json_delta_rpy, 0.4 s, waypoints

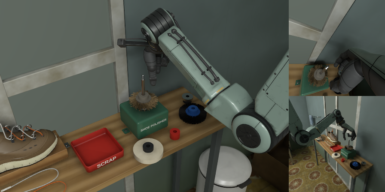R 607 -6 227, 0 0 -100, 76 -64 0, 48, tips 19 22 148, 31 89 150, 8 90 150, -13 48 80. Camera -111 525 827, 65 -45 -61, -58 -82 -2

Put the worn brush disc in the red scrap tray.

{"arm": {"position": {"x": 32.1, "y": 20.1, "z": -20.4}, "rotation": {"roll": 0.3, "pitch": -0.2, "yaw": 5.8}, "thumb": {"thumb_x": 0.1, "thumb_y": -0.1, "thumb_z": 0.0}, "index": {"index_x": 0.0, "index_y": 0.1, "index_z": 0.0}, "middle": {"middle_x": -0.1, "middle_y": 0.6, "middle_z": 0.0}, "ring": {"ring_x": -0.1, "ring_y": -0.2, "ring_z": 0.2}}}
